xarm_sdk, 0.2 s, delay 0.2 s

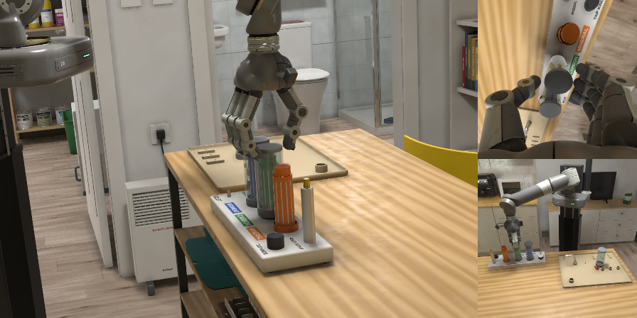R 639 -162 180, -1 -1 -100, -78 -63 2, 63, tips 0 -44 176, 30 42 178, 0 42 178, -30 42 178. Base. Camera 951 -1618 534, -24 94 -25, 97 23 -7
arm.set_servo_cartesian([639.0, -161.9, 180.2, 179.1, -0.2, -51.0])
arm.set_gripper_position(353)
arm.move_thumb(0.0, -44.3, 175.9)
arm.move_index(30.3, 41.5, 178.0)
arm.move_middle(0.0, 42.2, 178.2)
arm.move_ring(-30.3, 41.7, 178.2)
base.move(0.0, 0.0, 0.0)

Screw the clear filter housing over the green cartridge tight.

arm.set_servo_cartesian([637.9, -161.6, 188.7, 179.1, -0.2, -11.7])
arm.set_gripper_position(350)
arm.move_thumb(0.0, -44.1, 176.1)
arm.move_index(30.3, 41.6, 177.8)
arm.move_middle(0.0, 42.2, 177.9)
arm.move_ring(-30.3, 41.6, 177.9)
